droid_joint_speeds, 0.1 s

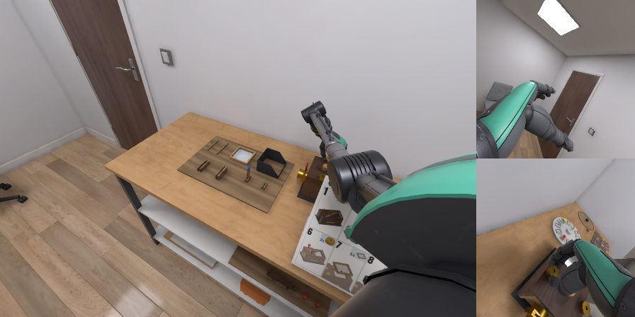R joints 44 34 8 38 -19 -97 100, 414 -649 145, -2 0 -100, -67 -74 1, 15, tips 11 31 123, 25 60 125, 7 62 126, -10 43 56, -22 42 51. L joints 22 44 54 115 82 -73 47, 381 458 682, 69 -71 -15, -69 -58 -44, 96, tips 15 12 123, 21 -106 124, 4 -106 125, -13 -107 122, -28 -104 102. Torso joints 419. Base. Head -30 41. Camera 76 -43 667, 65 -37 -66, -50 -87 0

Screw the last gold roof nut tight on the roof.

[0.00, 0.00, 0.00, -0.01, 0.00, 0.00, 0.00, 0.99, -0.082, -0.183, 0.080, 0.025, 0.093, 0.039, 0.013, 0.133, 0.061, 0.000, 0.000, 0.000, 0.000, 0.000, 0.000, 0.00, 0.00, 0.00, 0.00, 0.00, 0.00, 0.00, 0.00, 0.000, 0.000, 0.000, 0.000, 0.000, 0.000, 0.000, 0.000, 0.000, 0.000, 0.000, 0.000, 0.000, 0.000, 0.000, 0.000, 0.000, 0.000, 0.00, 0.00, 0.00]
